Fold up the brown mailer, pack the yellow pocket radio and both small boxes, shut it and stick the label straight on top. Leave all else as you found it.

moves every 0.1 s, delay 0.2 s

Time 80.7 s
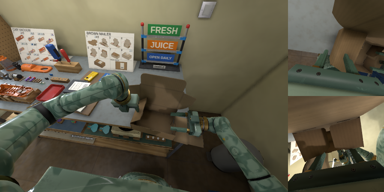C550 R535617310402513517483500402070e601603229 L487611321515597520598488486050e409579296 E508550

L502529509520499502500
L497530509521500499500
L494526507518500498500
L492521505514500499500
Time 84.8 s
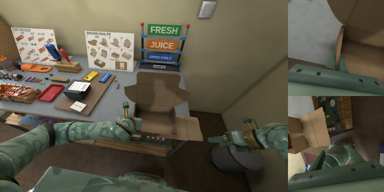C550 R588629287455587519588547494070e614590205 L487628319507578562599500489009e410593283 E508550

R500511503500499500480
R501522507
R502528509500499500500
R501530507500498500500e484516509
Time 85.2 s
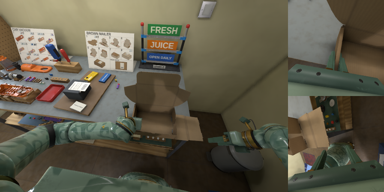C550 R588632288455587518588546495050e614591206 L487628319507578562599500489009e410593283 E508550

R498525504
R495518502500500499500
R491509501
R488501501
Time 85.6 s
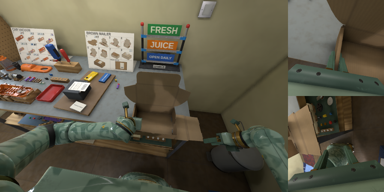C550 R588643291454587517588547497050e608597209 L487628319507578562599500489009e410593283 E508550

R490493501
R493486501
R494477501
R492470501e512491503
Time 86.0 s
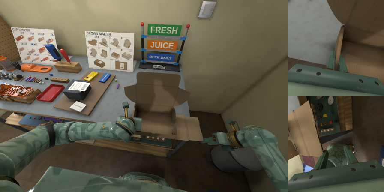C550 R584643292456588517589546496049e606599210 L487628319507578562599500489009e410593283 E508550

R489468503e512491507
R485468506e513490512
R481467509e514490518
R477466512e513490523
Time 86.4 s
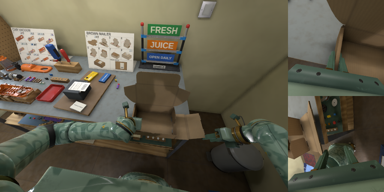C550 R581631293456588517589546496050e611595211 L486628319507578562599500489009e410594283 E508550

R474467514e510492528
R471470515e506494532
R468474517e501497536
R466479519e495500540
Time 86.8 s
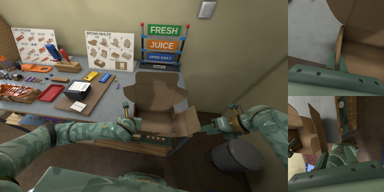C550 R571617298456588517589545497050e617590221 L486628319505578562600500492009e411594283 E508550

R465483521500501497500e490500545
R465486522500501493500e486497550
R467491521499502490500e483495551
R470497519499502488500e480494548
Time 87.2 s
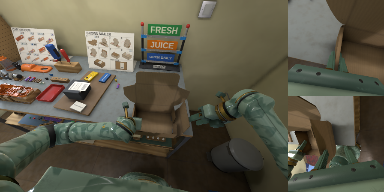C550 R556608306459590517591542496050e615589238 L486628319507578562599500490009e410594283 E508550

R478501514501502488500
R485505510502503487500
R488512509505504484500
R489519510508505481500
